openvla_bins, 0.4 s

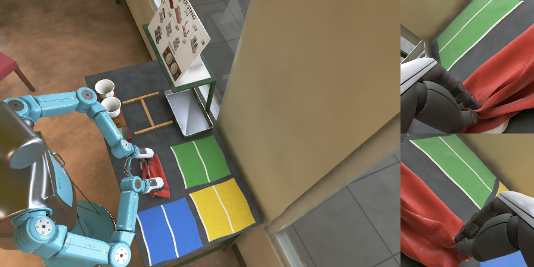R -215 267 1503, -10 50 86, 92 -29 27, 0, tips 13 43 124, 21 51 125, 4 54 124. L -272 144 1602, -9 48 87, -92 31 -26, 0, tips 12 -38 123, 22 -47 125, 4 -53 123. Base. Camera 1500, 10 -50 -86

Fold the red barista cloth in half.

126 128 128 128 128 128 0 128 128 128 128 128 128 128 128 128 128 128 129 128 128 128 0 128 128 128 128 128 128 128 128 128 128 128 128
